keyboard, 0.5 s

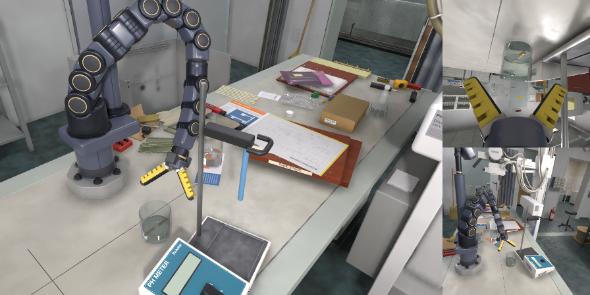R -105 559 605, -26 67 -69, 94 0 -35, 88. Camera 656, 3 57 82, 100 -6 0

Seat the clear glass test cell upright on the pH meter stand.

> a13 f37 s34
